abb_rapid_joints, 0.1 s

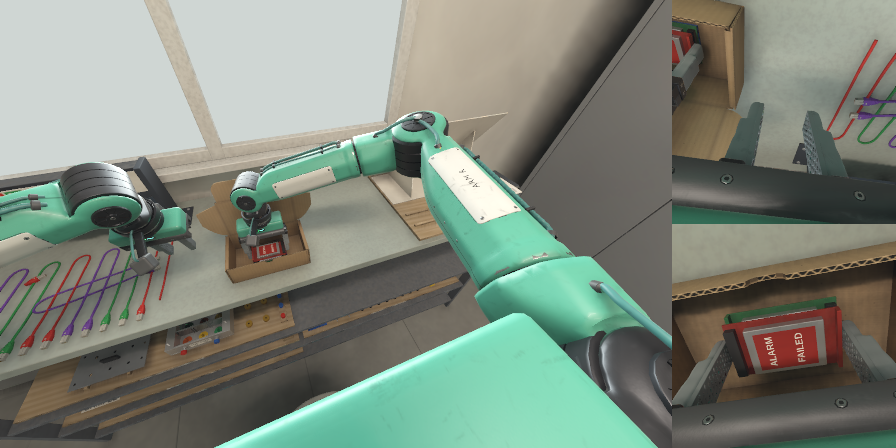R joints 96 13 -109 89 96 -72 75, 583 18 837, 0 1 -100, 2 100 1, 94. L joints 93 49 -87 122 75 -87 71, 551 193 960, 34 -1 -94, 3 100 0, 35. Torso joints 561. Base. Head -20 45. Camera 132 -27 1354, 66 -24 -71, -34 -94 0
T_ROB_R: MoveAbsJ [96.0,12.7,-108.9,88.8,96.5,-72.2,75.5], vmax, fine, tool0;
T_ROB_R: g_MoveTo 94.3;
T_ROB_L: MoveAbsJ [92.7,49.4,-86.9,121.7,75.3,-86.7,70.6], vmax, fine, tool0;
T_ROB_L: g_MoveTo 35.2;
Set_torso [560.6];
Set_base [0.0,0.0,0.0];
Set_head [-20.0,45.0];

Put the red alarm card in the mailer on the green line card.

T_ROB_R: MoveAbsJ [96.0,12.7,-108.9,88.8,96.5,-72.3,75.5], vmax, fine, tool0;
T_ROB_R: g_MoveTo 106.3;
